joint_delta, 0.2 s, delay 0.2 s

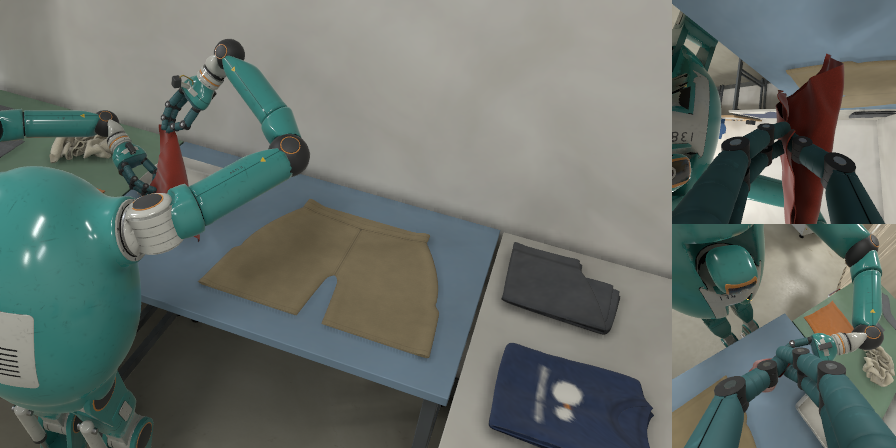R joints 97 67 -52 95 -43 92 -170, 389 -110 1203, -27 55 -79, 66 71 27, 0, tips 0 -4 146, 12 0 146, -12 5 149. L joints 79 44 -70 86 -35 65 7, 396 -46 997, -48 -77 -42, 85 -52 -1, 0, tips 0 6 146, 12 -1 147, -12 -3 148. Torso joints 478. Base. Camera -1027 -789 2093, 79 14 -60, 23 -97 9

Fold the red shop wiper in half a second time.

R507526488532482470591500t500515492i500491495m500485493 L509527497526492488521500t500485492i500511494m500513494 B500500500
